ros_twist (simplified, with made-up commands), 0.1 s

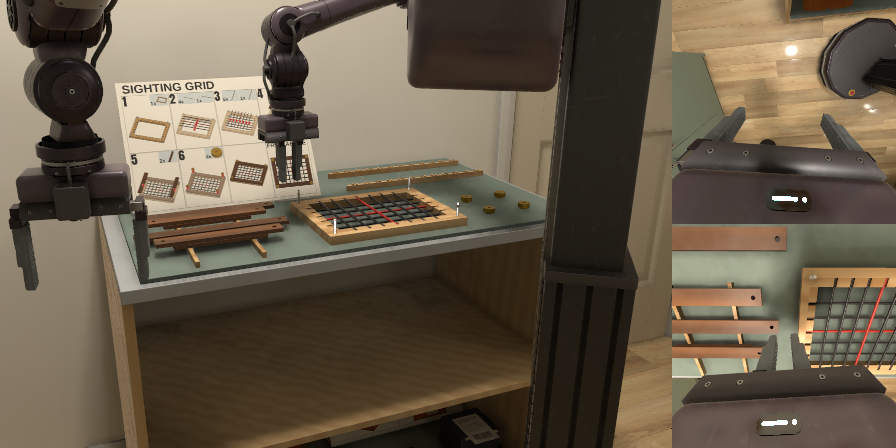R 432 -305 116, 0 0 -100, -73 -68 0, 19. L 449 329 162, 0 0 -100, -88 -47 0, 110. Base. Camera -15 938 463, 26 -91 -32, -96 -27 0

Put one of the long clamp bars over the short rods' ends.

right_twist: {linear: {x: 0.043, y: -0.011, z: -0.003}, angular: {x: 0.00, y: 0.00, z: -0.39}}
right_gripper: {position: 0.019}
left_twist: {linear: {x: 0.000, y: 0.000, z: 0.000}, angular: {x: 0.00, y: 0.00, z: 0.00}}
left_gripper: {position: 0.110}
cmd_vel: {linear: {x: 0.000, y: 0.000}, angular: {z: 0.00}}
